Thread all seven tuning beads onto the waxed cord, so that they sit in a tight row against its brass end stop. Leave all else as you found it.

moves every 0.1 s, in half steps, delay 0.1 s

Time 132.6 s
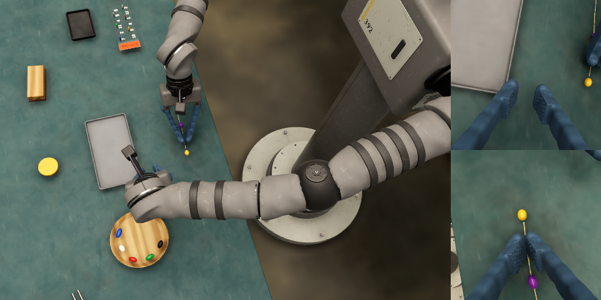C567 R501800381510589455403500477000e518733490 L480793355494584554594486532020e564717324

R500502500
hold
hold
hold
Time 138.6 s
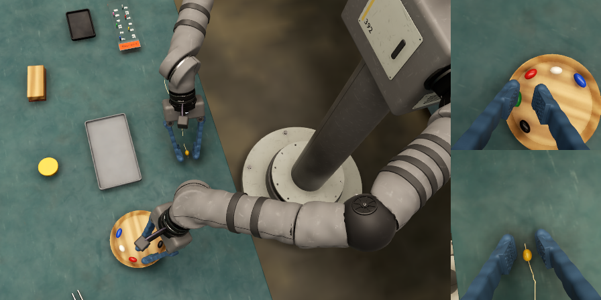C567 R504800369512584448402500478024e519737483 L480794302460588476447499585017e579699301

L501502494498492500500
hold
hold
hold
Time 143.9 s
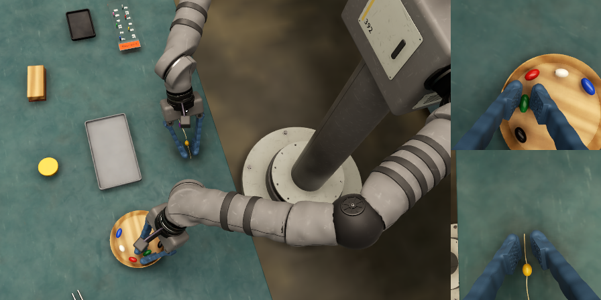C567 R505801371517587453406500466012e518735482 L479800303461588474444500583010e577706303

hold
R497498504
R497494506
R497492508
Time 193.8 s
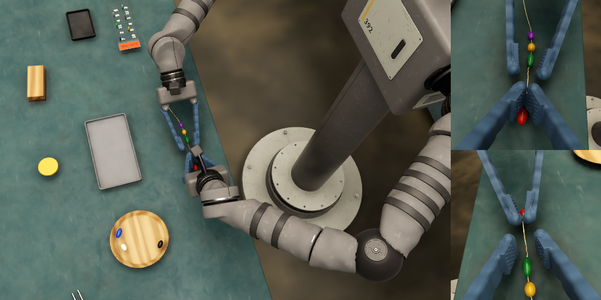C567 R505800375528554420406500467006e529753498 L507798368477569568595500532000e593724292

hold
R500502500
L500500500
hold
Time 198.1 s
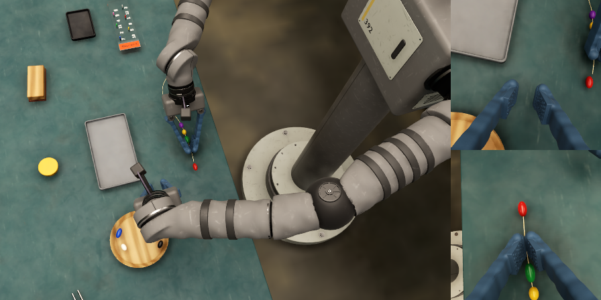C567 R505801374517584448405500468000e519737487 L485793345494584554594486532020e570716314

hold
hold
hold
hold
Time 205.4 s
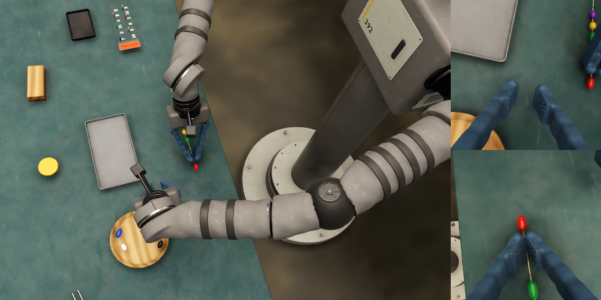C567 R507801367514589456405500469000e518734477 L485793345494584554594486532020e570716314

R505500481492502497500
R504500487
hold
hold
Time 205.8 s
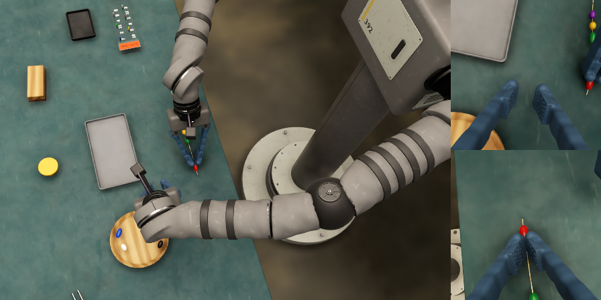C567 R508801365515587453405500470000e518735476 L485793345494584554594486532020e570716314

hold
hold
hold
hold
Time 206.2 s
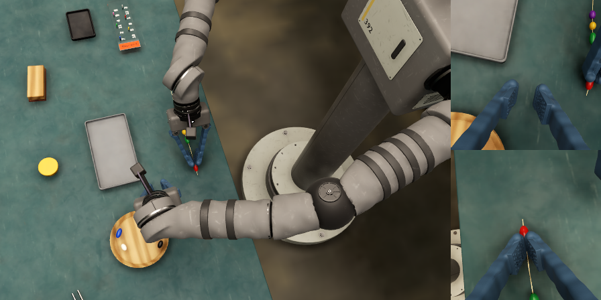C567 R508801365515587453405500470000e518735476 L485793345494584554594486532020e570716314

R500500500500500500524 L498496498500492500497
L498490498500482498500
L499484494498468498500
L498480489496460499500
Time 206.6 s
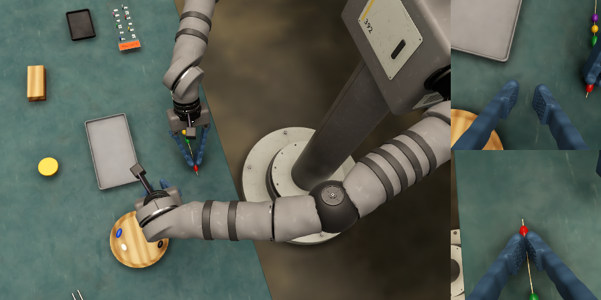C567 R508801365515587453405500470005e518735476 L485792344490584553591486540017e572714310

R500498500 L498478486496454499500e544464440
R498498498 L499482480496452499500
R502498486496500499500 L500486476498452498500
R508498475494500499500 L500490474498452498500
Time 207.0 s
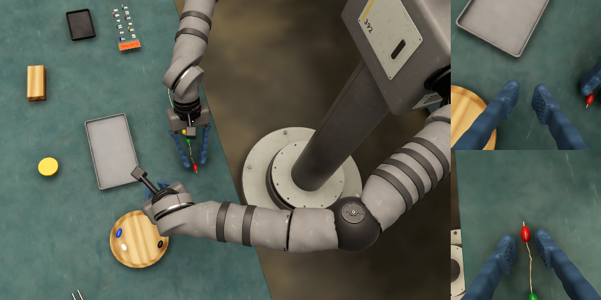C567 R508800364515587453405500470024e518735476 L485789341477586546576486563017e579709301

R511500467492500499500 L499492471498452500500
R511500467492500499500 L500494474496452499500
R508500477 L501496472496452499500
L501498472496450497500
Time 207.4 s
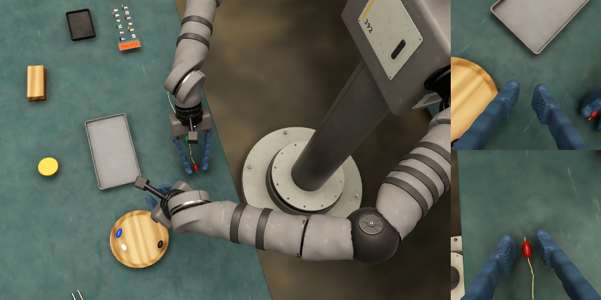C567 R510800359516585449405500470024e519737473 L485788336466587536556488582017e584704296

R501500496 L501500470496450497500
L501500470496450497500
L501502470496452499500
L501504470496452499500
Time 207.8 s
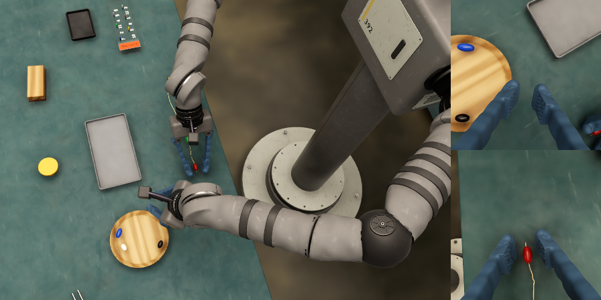C567 R510800359516585449405500470024e519737473 L485788331459588524530489595017e586699294

L501504472496452499500
L501502472496452497500e490462513
L503504472496450497500e490470513
L503504470496450497500e492484509
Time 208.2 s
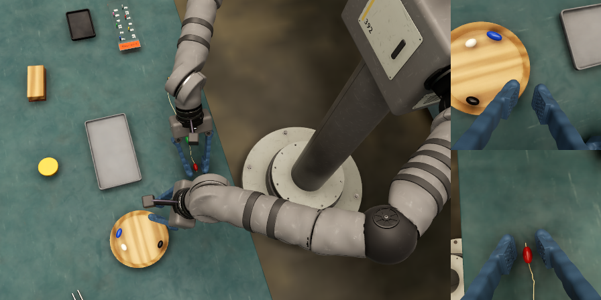C567 R510800359516585449405500470024e519737473 L485788327455589510503491600017e585693296

L503506470496450497500e491494509
L503506470496452499500
L503506470496452499500
L503508470496450499500e483502516
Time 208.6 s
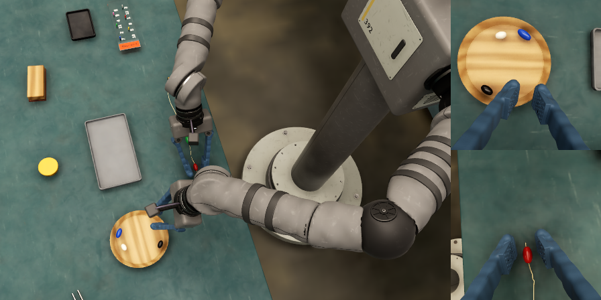C567 R510800359516585449405500470024e519737473 L486789322455589495476493597017e584692297

L503508470496450497500e484512514
L503508472496450497500
L504508472494452497500
L504506472494452499500
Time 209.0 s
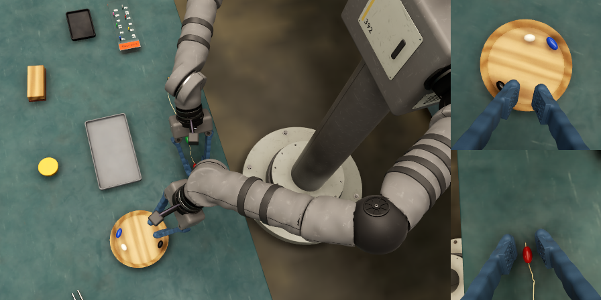C567 R510800359516585449405500470024e519737473 L486791317458589483452494588017e582694299

L504508472494452497500
L504508472496452497500
L504510472496452497500
L506510473496450499500
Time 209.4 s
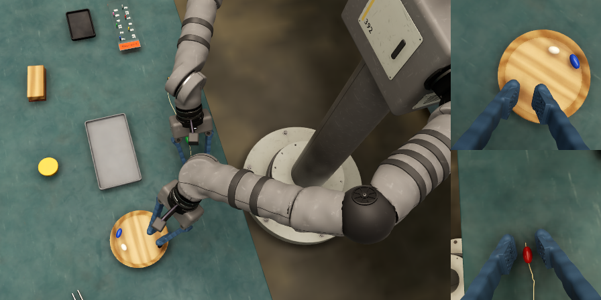C567 R510800359516585449405499470024e519737473 L487792312467589469427497569017e577695304

L506510475494450499500
L504508476494452499500
L503506482496462497500
L502504488498472498500
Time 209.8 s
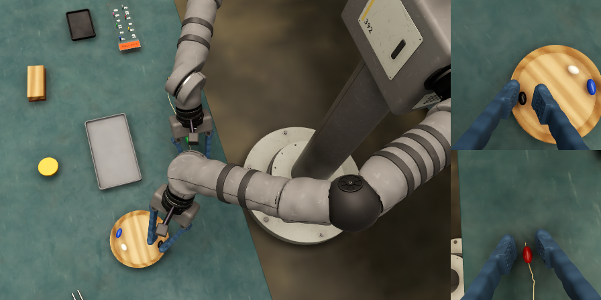C567 R510800359516585449405500470024e519737473 L488794308478589459411499546017e572697310

L503502492498484500500
L500500498498492500500
hold
L500500500
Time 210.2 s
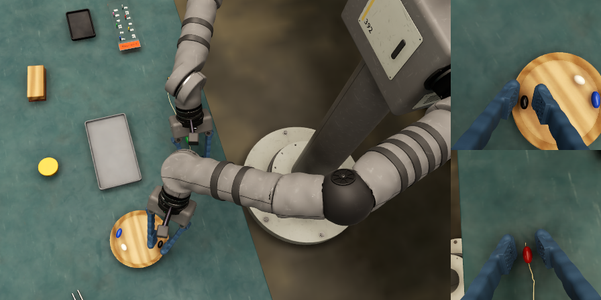C567 R510800359516585449405499470024e519737473 L488794307481588457408500540017e570698312

hold
hold
R500500500485500495497 L507500497498500498500
R500498500471502489500 L513500494497500493500
R500498502463504488500 L518502491496500489500
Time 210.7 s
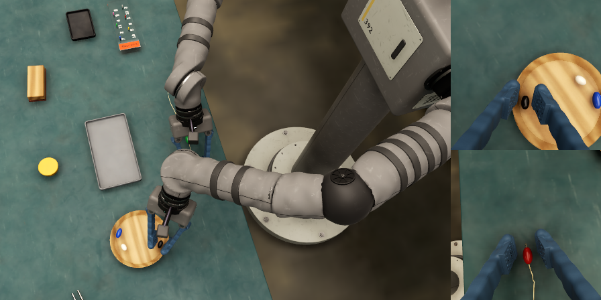C567 R510800359517581444405500470024e520740476 L489794307483588456408502540017e570697312

R500498502463504488484 L520504491494500487500
L520510491494500485500
R500500502487502496500 L515514494493500483500
L511516496494500485500
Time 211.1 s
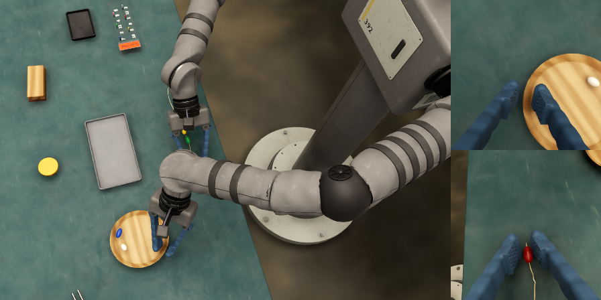C567 R510800359520570432404500472010e524747483 L492795305490588453409510540017e569698314

R500500500498500500497 L504514499496500489500
L498508502
R500500500500500500497 L491504503
R500500500500500500497 L487502506
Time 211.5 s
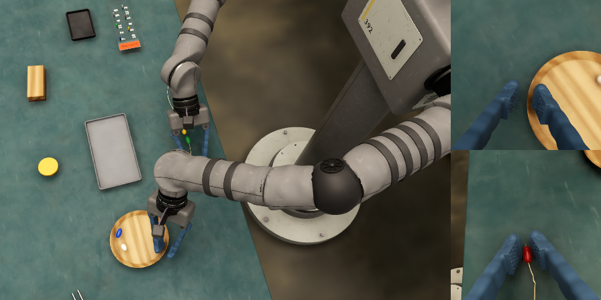C567 R510800359520569431404500472010e524748483 L492797305494587452409515539017e567700317

R500500500500500500497 L487502508
R497500504498500500497 L487502508
R496500510496500499497 L487504506
R495500519494500499497 L487504506
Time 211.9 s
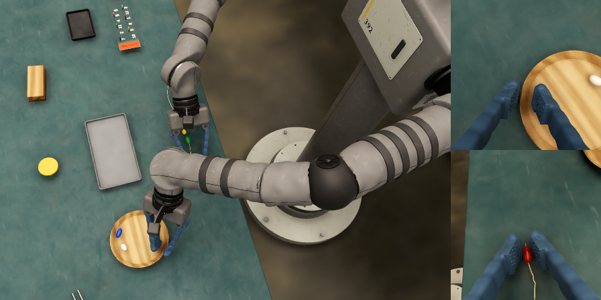C567 R510800360520569430404500472010e524748484 L490796306494587452409515539017e565701320

R494500525492498499497 L487502508
R491498529490498496497 L491498507
R489498529490498496500 L493490505
R491498529490498496500 L496486501503500509500
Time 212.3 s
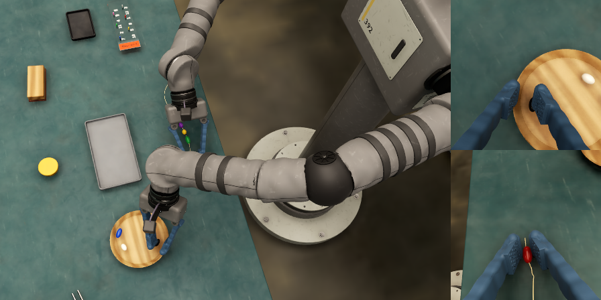C567 R508800364522565427404500471010e526750489 L488796307494587452409516539017e564702322

R491498529490498496500 L494484501507500517500
R491496529490498498500 L491488503510500524500
R491496529490498498500 L489492504511500522500
R492494523492498499500 L491496505508500515500
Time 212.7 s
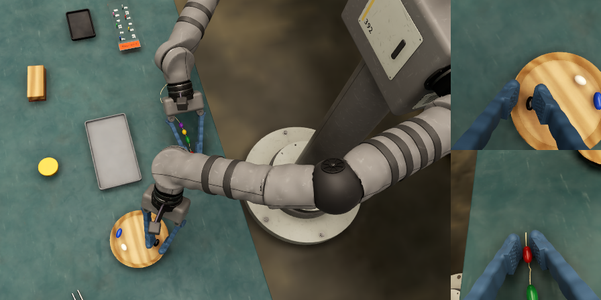C567 R507799369523561424405500470010e527751494 L487794308485588456408504540017e568699315

R495492515494498497500
hold
R499498504498500498497
R500498500500500500497
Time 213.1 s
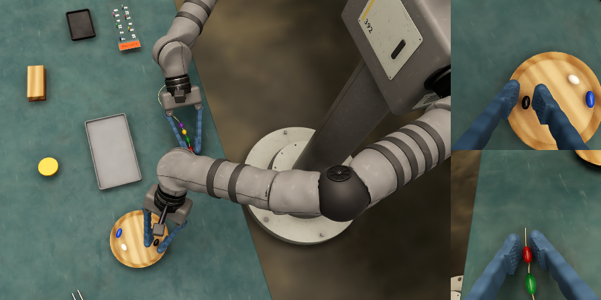C567 R506798371525558423405500470010e528752495 L486794308481588457408500540017e569698314

R500500500500500500497
R500500500500500500497
R500500500500500500497
hold
hold
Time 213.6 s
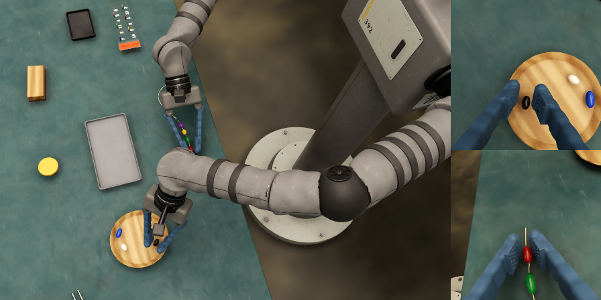C567 R506798371525558423405500470010e528752495 L486794308482588457408500540017e569698314

R500500500500500500497 L496508501500504500500
R500500500500500500497 L491514505500508500500
L491520505500514500500
R500500500500500500497 L493522505500518500500
R500500500500500500497 L496520501500518500500
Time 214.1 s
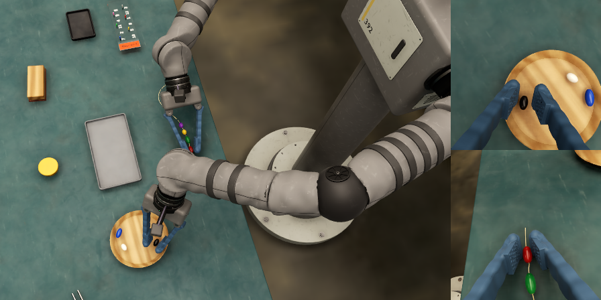C567 R506798371525558423405500470010e528752495 L485796308480588458410500543017e569700314

L498518502500514500500
L498514500
L500514500
R500500500500500500497 L500510500
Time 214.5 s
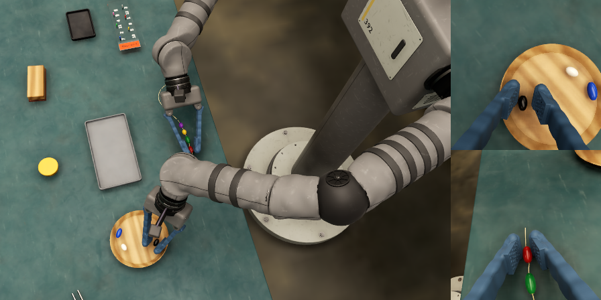C567 R506798371525558423405500470010e528752495 L484799309477589460414500551017e570702313

R500500500500500500497 L500508500
R500500500500500500497
R500500500500500500497
R500500500500500500497 L500502500500500500492
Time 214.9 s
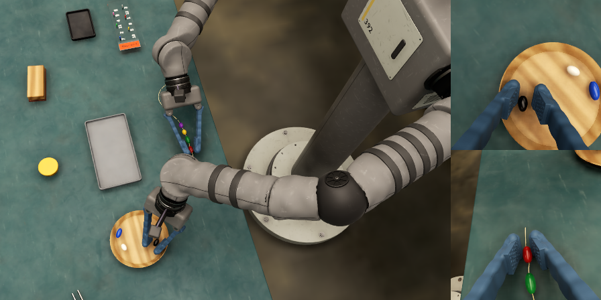C567 R506798371525558423405500470010e528752495 L484800309476588460414500551017e570702313

R500500500500500500497
R500500500500500500497
R500500500500500500497
R500500500500500500497
R500500500500500500497
R500500500500500500497 L500500500500500500497
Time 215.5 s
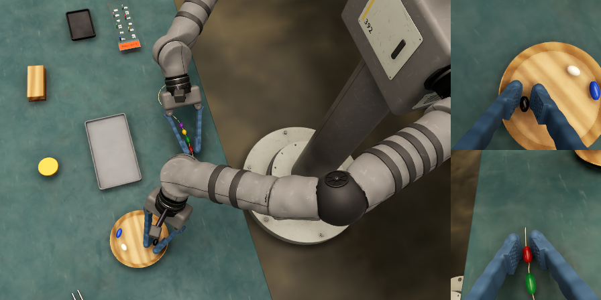C567 R506798371525558423405500470010e528752495 L484800309476588460414500551011e570702313

R500500500500500500497
R500500500500500500497
R500500500500500500497
R500500500500500500497
R500500500498500500497 L500498500
R500500500494500499497 L500494500
R500500500490500496500 L502484502500504502500
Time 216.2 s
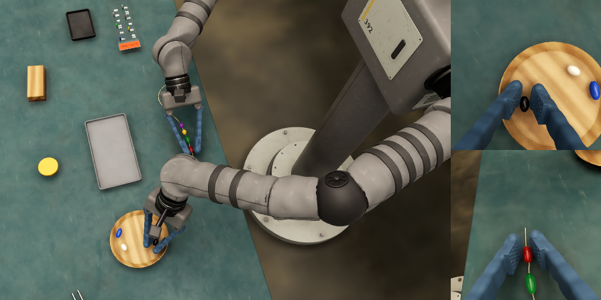C567 R506798371525558422405500470010e528752496 L484800309476588460414500551010e570702313

R500498502488500496500 L503476507500512502500
R500498500488500496500 L506472513500524502500
R500500500488500496500 L509470518500536502500
R498498500490500496500 L512472524502544502500
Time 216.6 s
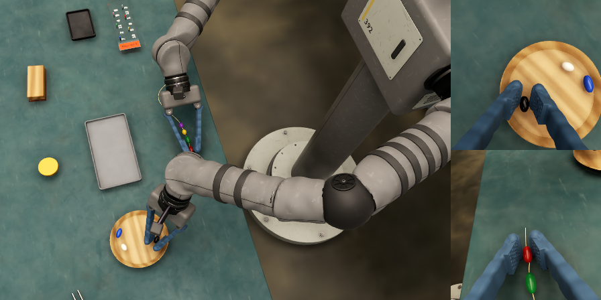C567 R506798371526553419405500470010e530754496 L485796310472588462419500558010e571700310

R500500500 L514474529502548502500
R500500500496500499500 L515478533502548502500
L517482533502548502500
L517484533502548502500
